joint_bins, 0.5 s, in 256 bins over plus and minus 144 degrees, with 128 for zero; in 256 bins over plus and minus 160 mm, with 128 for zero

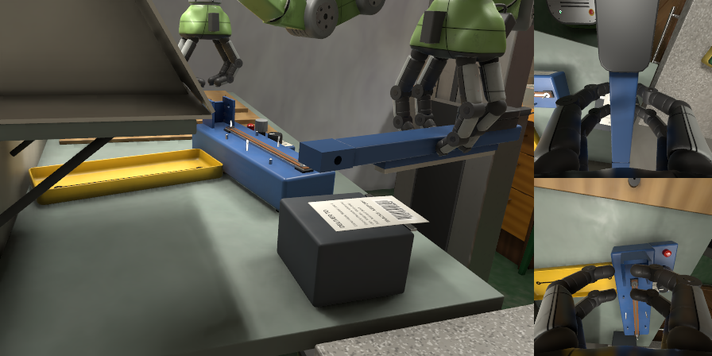R joints -10 6 53 60 113 161 -55, 545 -100 136, 1 7 -100, -100 8 0, 19, tips 18 -17 131, 18 17 131, -18 17 130, -18 -17 130. L joints 26 -7 82 39 118 151 1, 483 396 160, 0 0 -100, 1 100 0, 29, tips 18 22 146, 18 -23 146, -18 -23 146, -18 22 146. Torso joints 821. Base. Camera 926 731 292, -50 -79 -35, -85 52 5

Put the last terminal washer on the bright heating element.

140 135 114 130 139 116 131 38 128 128 128 128 128 128 128 128 128 128 128 128 128 128 128 128 128 128 128 29 128 128 128 128 128 128 128 128 128 128 128 128 128 128 128 128
